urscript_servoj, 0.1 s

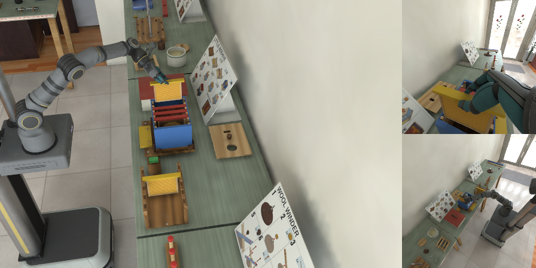R joints -15 46 30 64 103 -81 -21, 632 163 288, 68 0 -73, 0 -100 0, 8, tips 13 24 104, 13 52 106, 6 37 54. Torso joints 584. Base. Camera 552 -1316 1350, 12 72 -69, 99 -16 0
servoj([-0.2585, 0.8056, 0.5200, 1.1123, 1.7952, -1.4204, -0.3639])
rq_move(228)
set_thumb([0.013, 0.024, 0.104])
set_index([0.013, 0.052, 0.106])
set_middle([0.006, 0.037, 0.054])
set_torso([0.584])
set_base([0.000, 0.000, 0.0000])

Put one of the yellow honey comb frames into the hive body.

servoj([-0.2626, 0.8227, 0.5164, 1.0987, 1.8023, -1.4347, -0.3482])
rq_move(255)
set_thumb([0.014, 0.029, 0.102])
set_index([0.014, 0.046, 0.103])
set_middle([0.006, 0.037, 0.055])
